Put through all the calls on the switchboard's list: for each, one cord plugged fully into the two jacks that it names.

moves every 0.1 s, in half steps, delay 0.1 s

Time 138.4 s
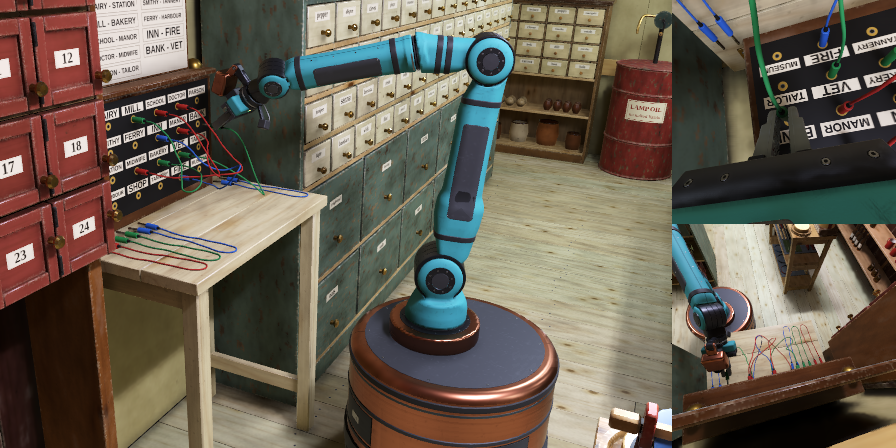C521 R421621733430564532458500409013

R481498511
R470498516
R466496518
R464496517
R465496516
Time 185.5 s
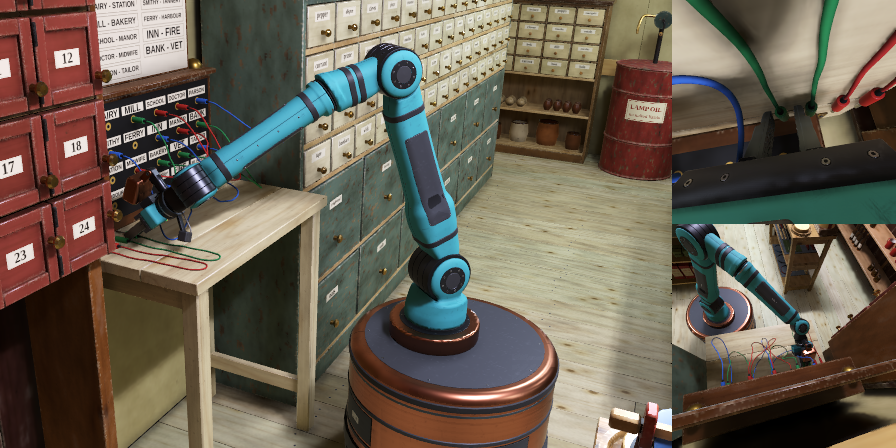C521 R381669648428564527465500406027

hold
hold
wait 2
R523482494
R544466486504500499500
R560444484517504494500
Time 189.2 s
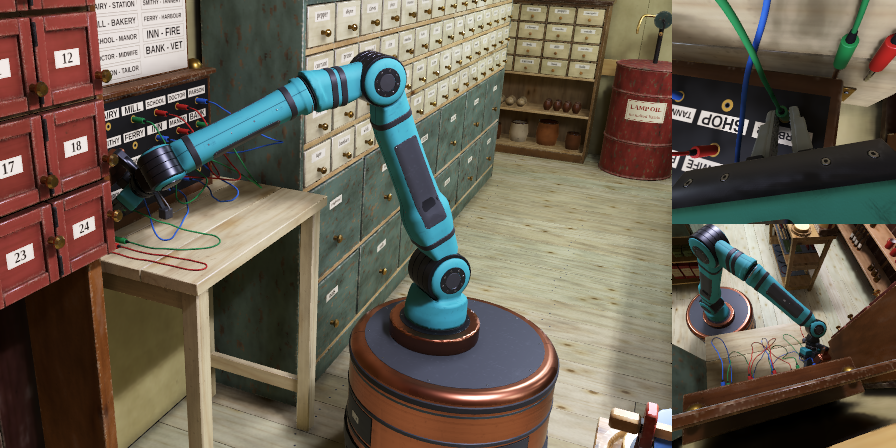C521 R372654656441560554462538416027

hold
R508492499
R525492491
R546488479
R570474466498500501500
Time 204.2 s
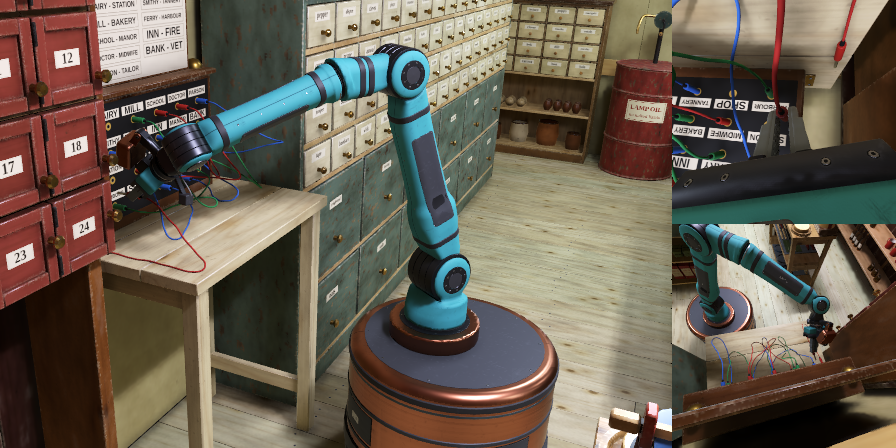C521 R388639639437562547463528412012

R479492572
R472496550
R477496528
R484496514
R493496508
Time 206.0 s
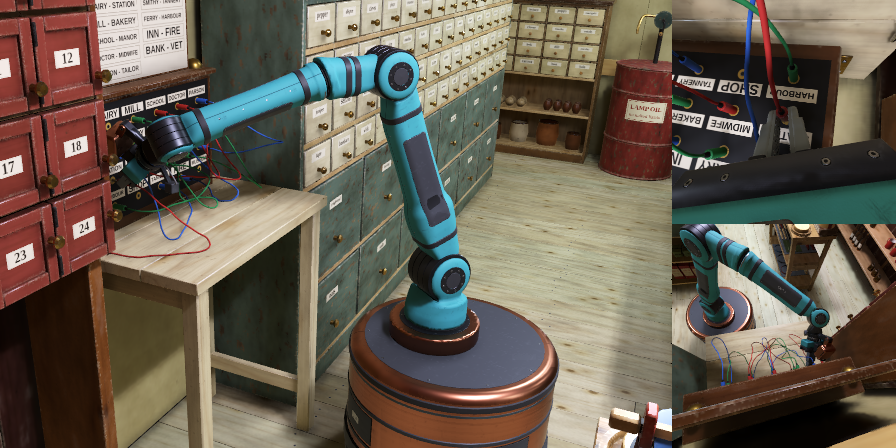C521 R376638654440561552461534414012

R474496514501500502500
R476496511
R484496507
hold
hold
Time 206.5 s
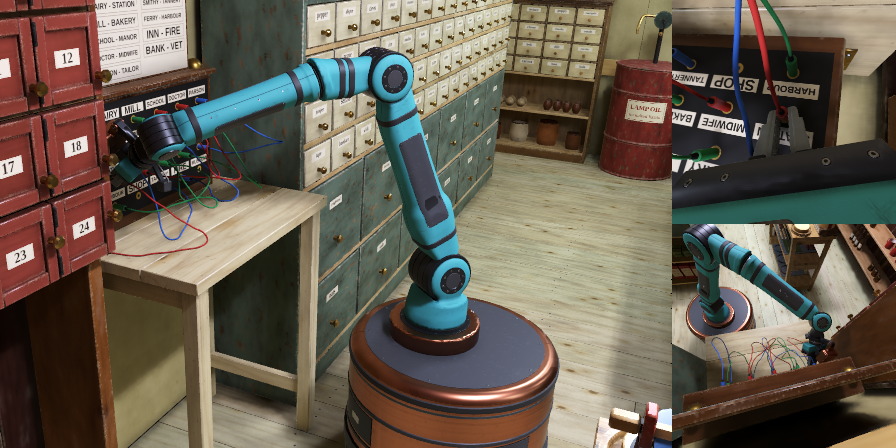C521 R373638655441561552461534415012

hold
hold
hold
R495496504
R501496502502498504515
R503496501
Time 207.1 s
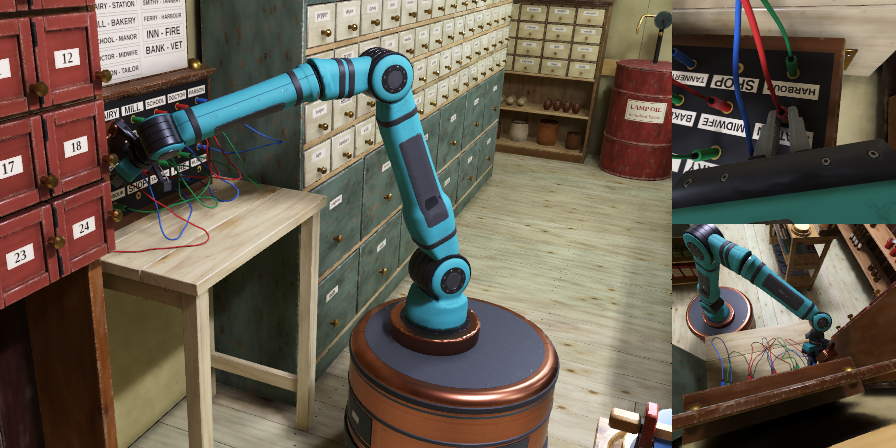C521 R373638655441561552461535415012

hold
hold
R510494498
R526492490
R548486480
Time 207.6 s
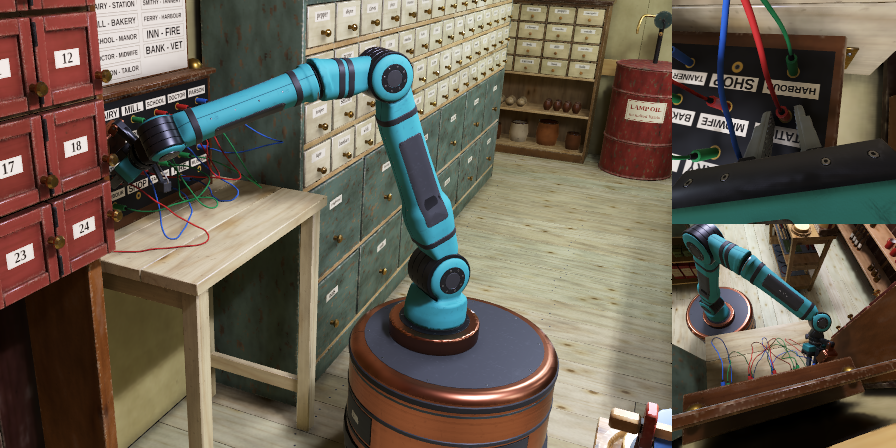C521 R373638656440560552461535415027

R571472468498500501500
R583458455498498501484
R570460437494492501500
R549466419488486503482
R518478407484480503500
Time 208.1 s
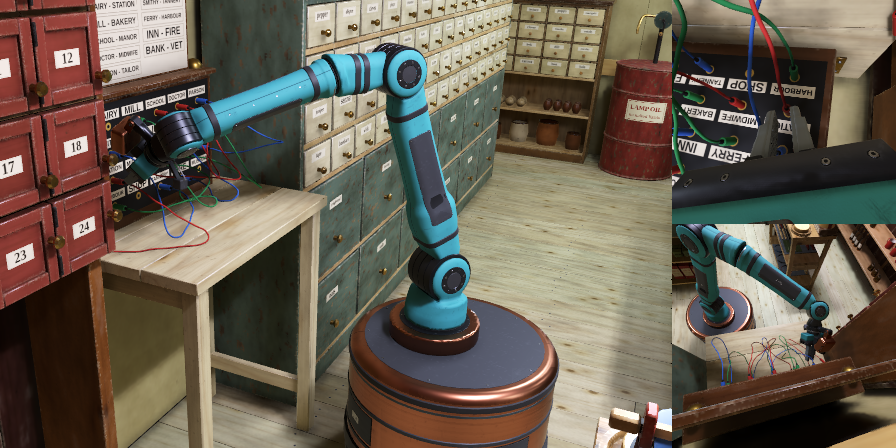C521 R384633649439560551462534414011

R494488409482478503503
R483514423480476503500
R479548440478474504507
R478588450477470505500
R476616453472466506505
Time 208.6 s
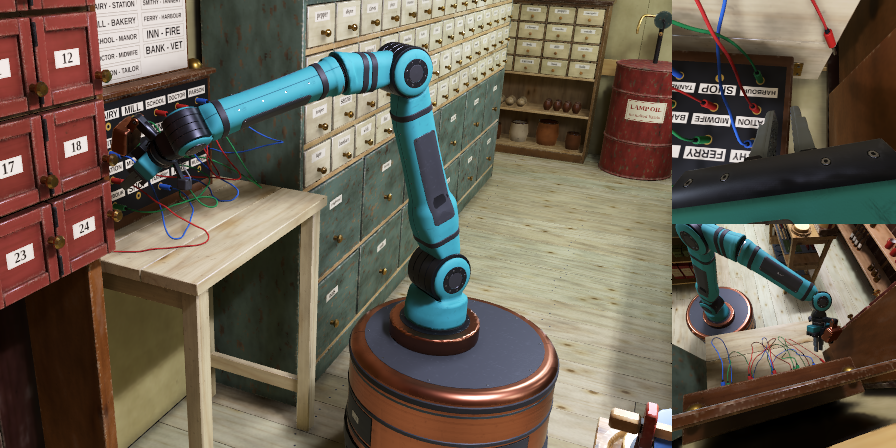C521 R384633633431564535474523406019

R477630454473466506500
R479628455472466505503
R484608462477470505500
R489584471480476504500
R493552482486484503500
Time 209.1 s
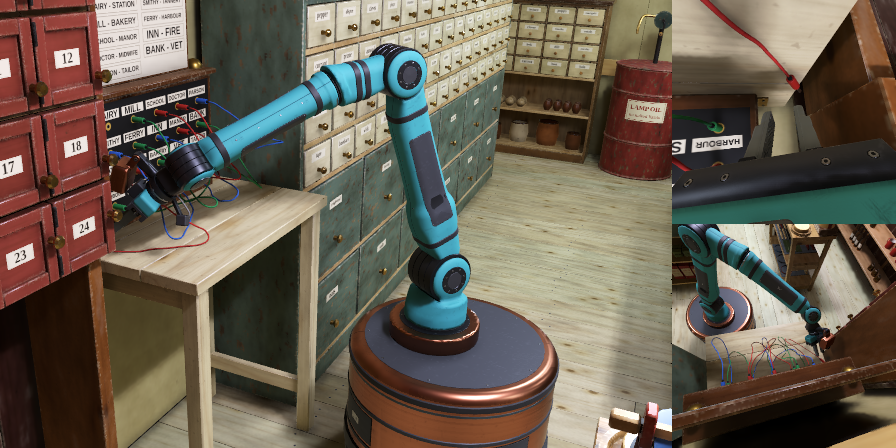C521 R379658623424565506496505400027

R498530492
R500512496
hold
hold
hold
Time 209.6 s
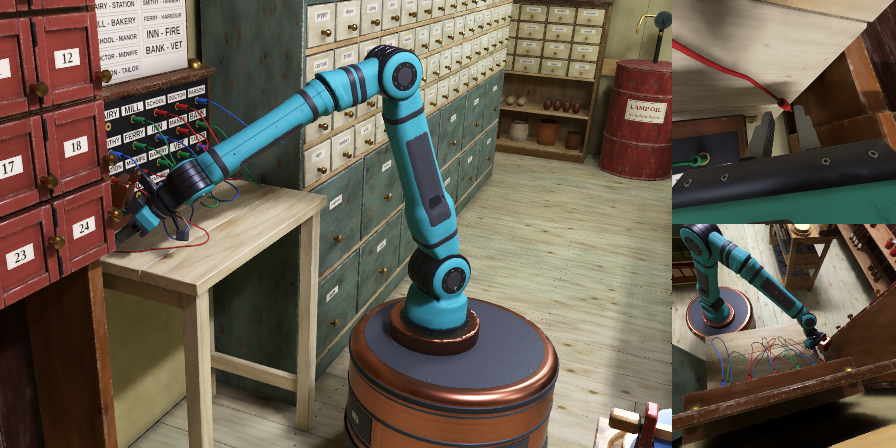C521 R378664621423564499501500400027

R488504502500492500500
R474510504500486500500
R462518503500482500500
R460520502500484500500
R466520500
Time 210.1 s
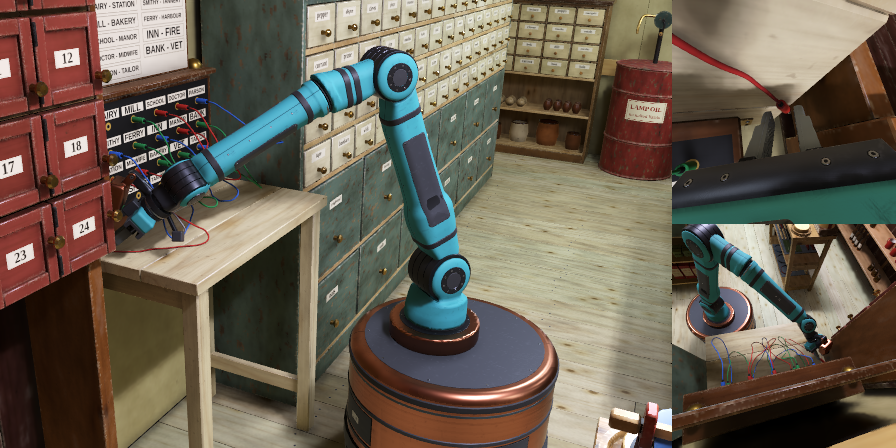C521 R374666622424565494507500400027

R472516500
R482510498
R488506499
hold
hold
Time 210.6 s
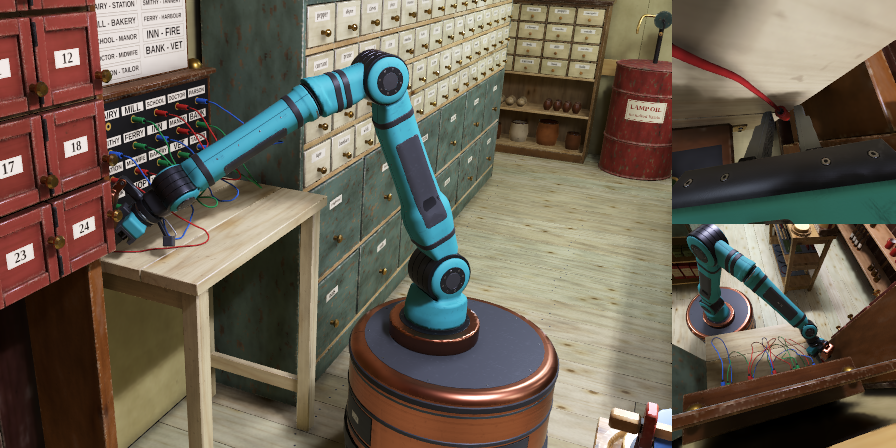C521 R369669621424565492511500401027

hold
R502498502500500500474
hold
hold
hold
hold
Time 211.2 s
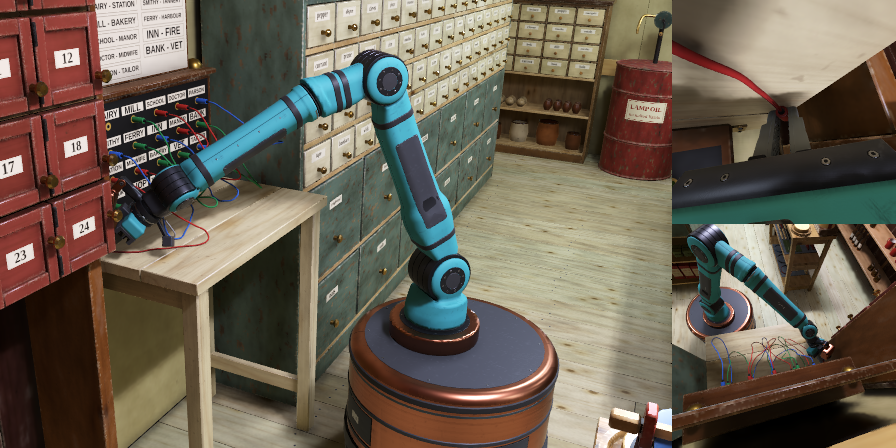C521 R369669621424565492511500401012

hold
R524484503
R548466507
R569436514500506502500
R574410522500512502500
R565386531500522500500
R549368538500528500500
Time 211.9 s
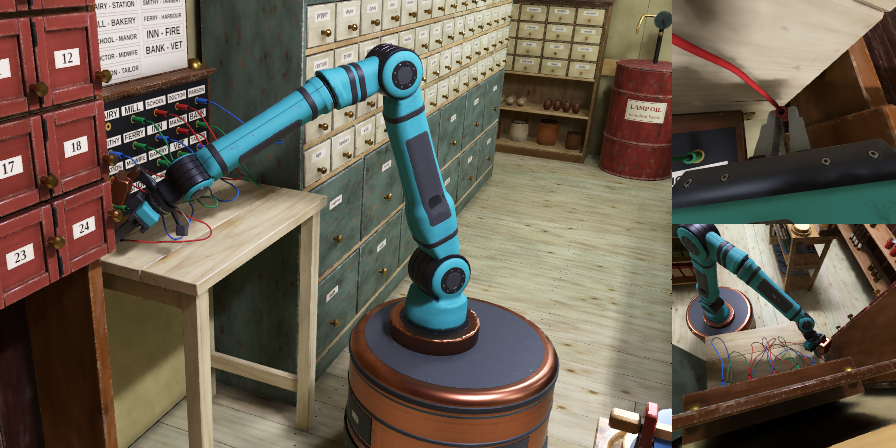C521 R378660624423564494507500400012

R537354544500534500500
R533350549500538500500
R531348553500538500500
R530352560500540500500
R531354567500538500500
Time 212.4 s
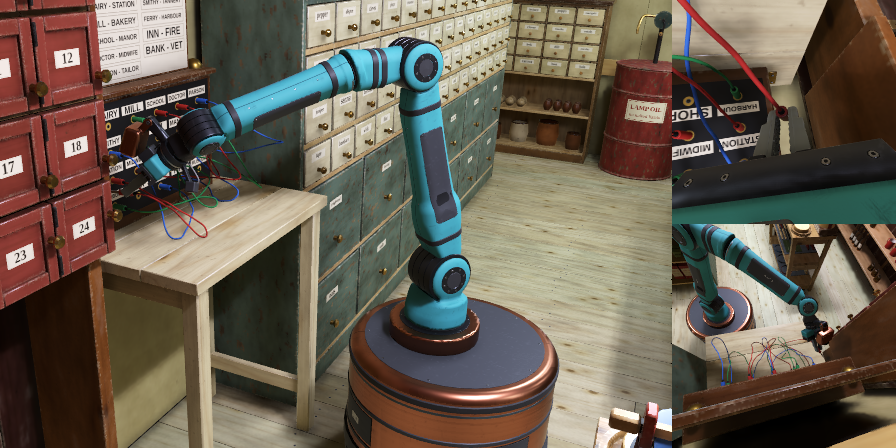C521 R385633632424564511485500401012

R527360572500538500500
R518372576500536500500
R502388574500530500500
R481420563500522500500
R467452549503514501500
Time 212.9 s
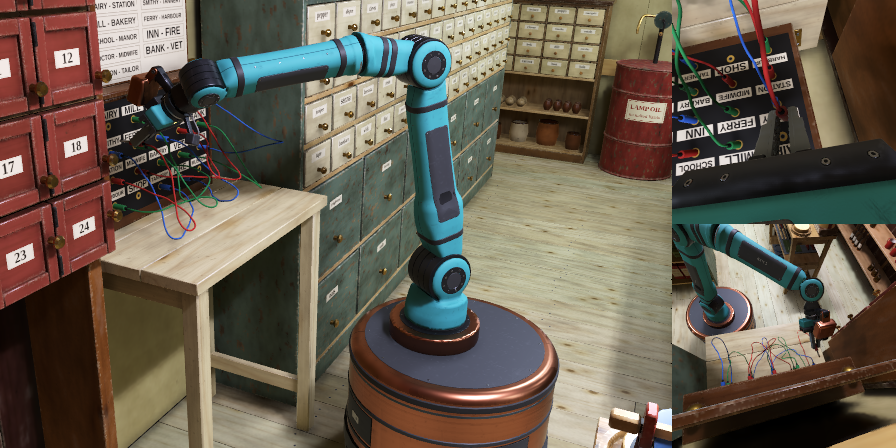C521 R388609646429565528463500407012

R467476531
R477490517
hold
hold
hold
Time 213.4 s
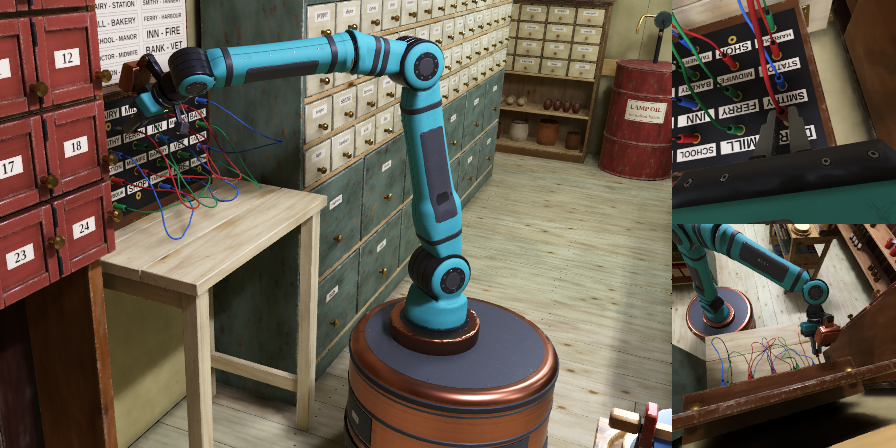C521 R383605651430564532458501409012

hold
hold
hold
hold
hold
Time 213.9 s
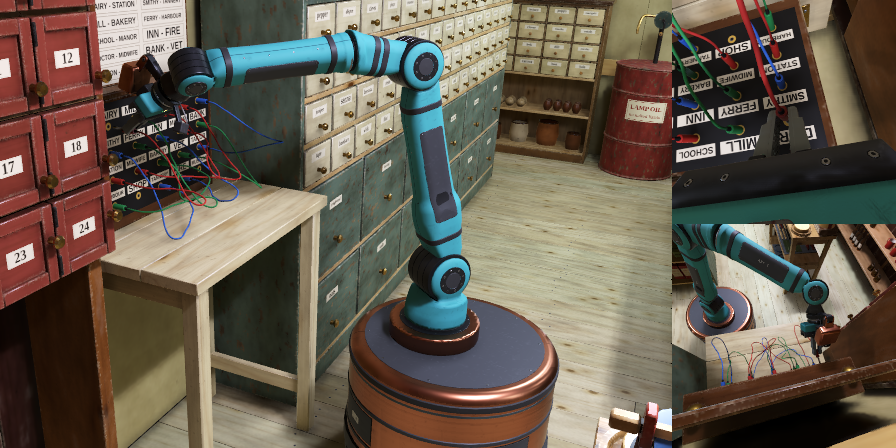C521 R383605651430564532458501409012

hold
hold
hold
hold
hold
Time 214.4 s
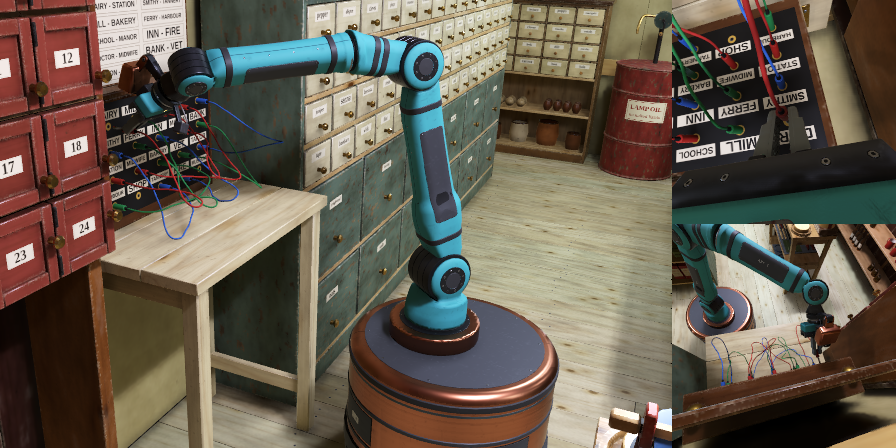C521 R383605651430564532458501409012

hold
R493496508
R480496514498500501500
R469496519
R464496518
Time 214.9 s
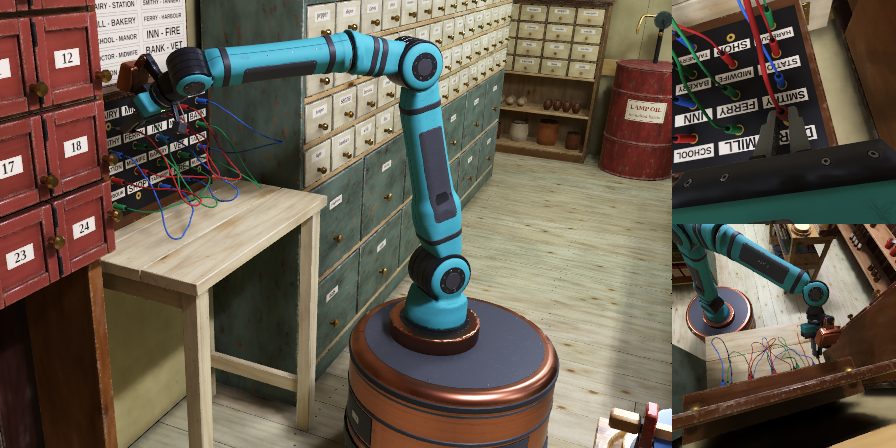C521 R380605652430564532458500409012

R466496518
R466496518
R466496518
R464496518
R470496516
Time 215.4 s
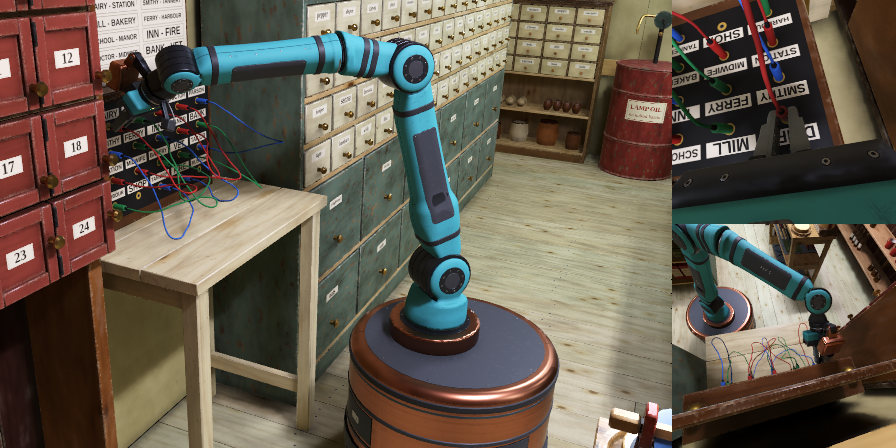C521 R375605655431565532458500409012

R472498515
hold
hold
hold
hold
hold
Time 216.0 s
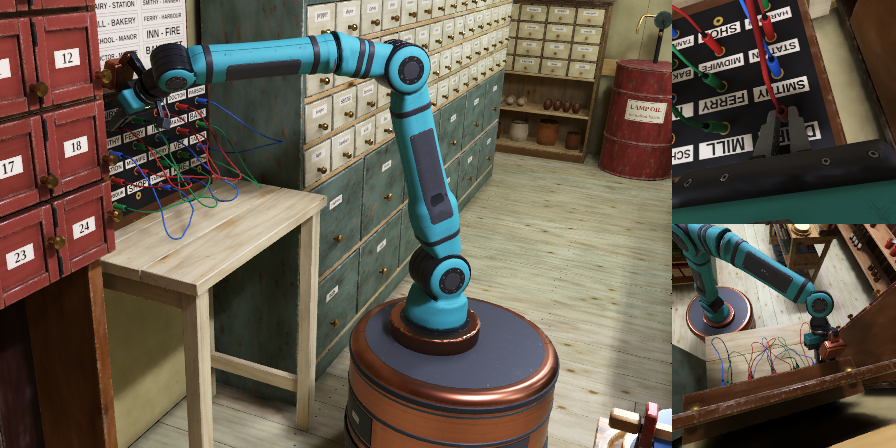C521 R373605656431565531458500409013

R495498504
R501498502502500504514
hold
R504498500
hold
R512494497
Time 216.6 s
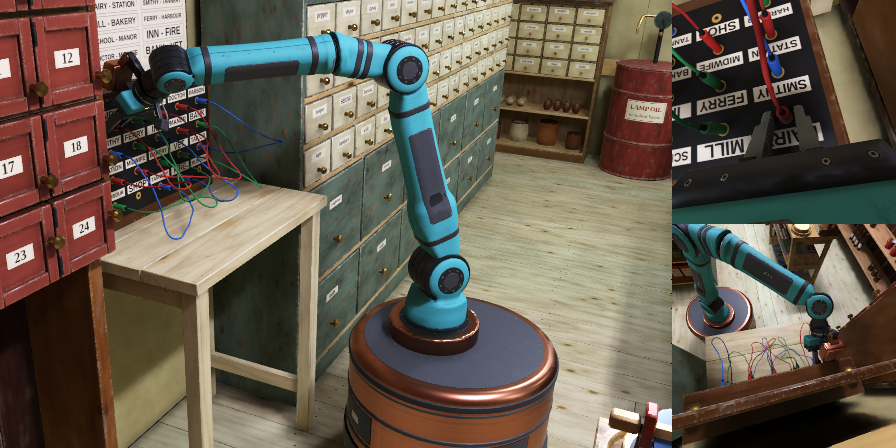C521 R372605657431565532458500409027

R524494491
R544488482
R572472469
R594458461500500500504
R612454462
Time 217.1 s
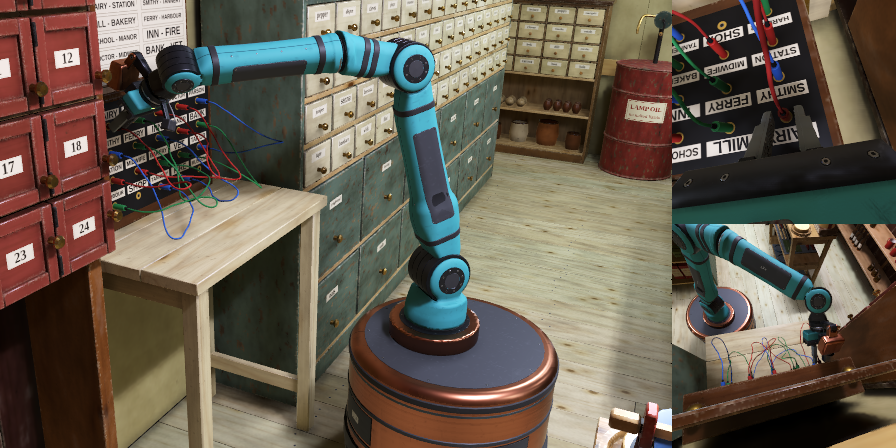C521 R377604654430564532459500409027

R627458464499500498506
R634466470
R639470472500500500504
R640476476500500500500
R641478476500500500505
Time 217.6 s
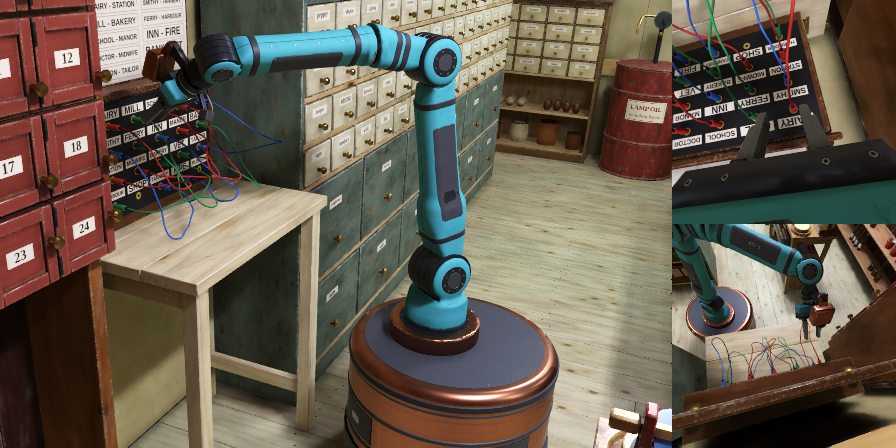C521 R400596647430564532459500409039

R641478477
R641478476499500498504
R635480478
R624482479
R602486482
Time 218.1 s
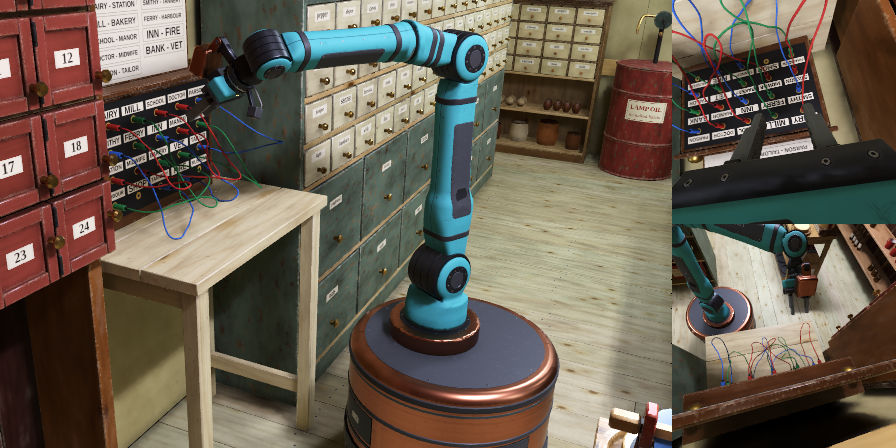C521 R427593642430564532459500409048

R577488487
R551492492
R531492497
hold
hold
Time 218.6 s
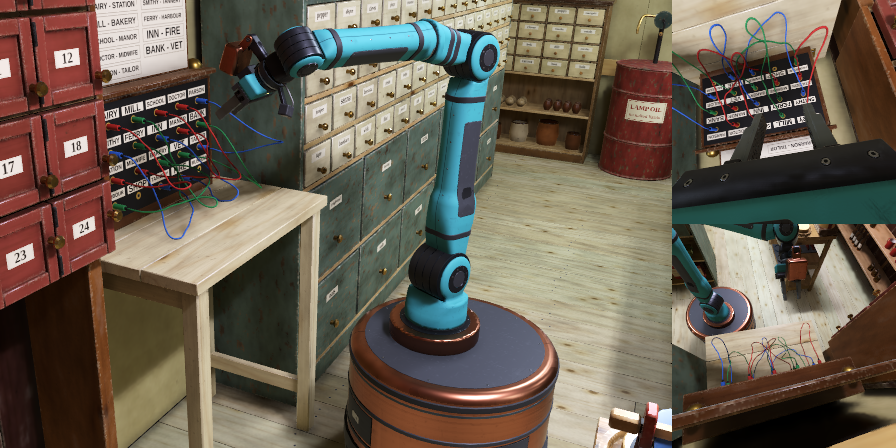C521 R441591639430564532459500409048

hold
hold
hold
hold
hold
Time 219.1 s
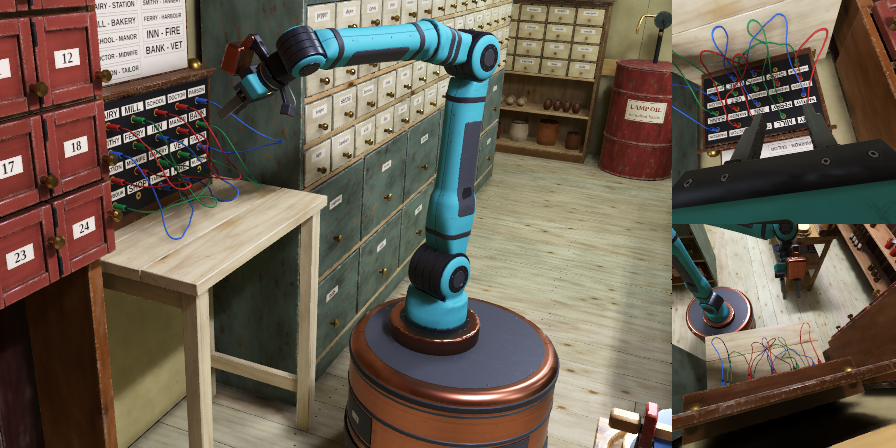C521 R442591639431565532459500409048

hold
hold
hold
hold
hold
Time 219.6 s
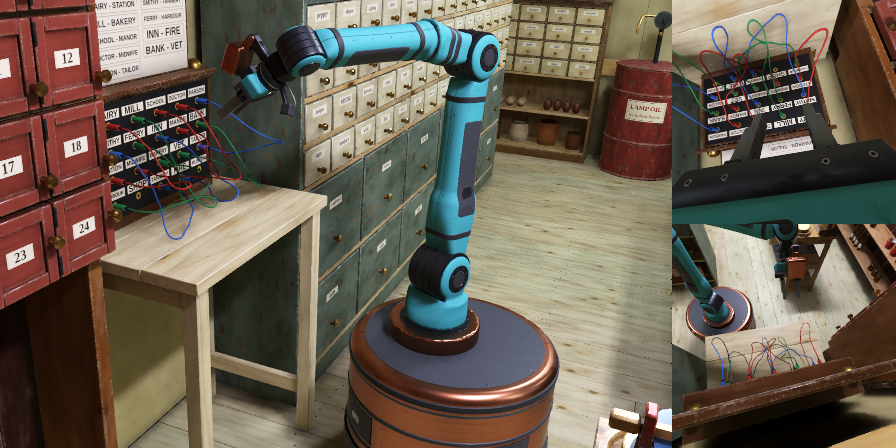C521 R442591639431565532459500409048

done
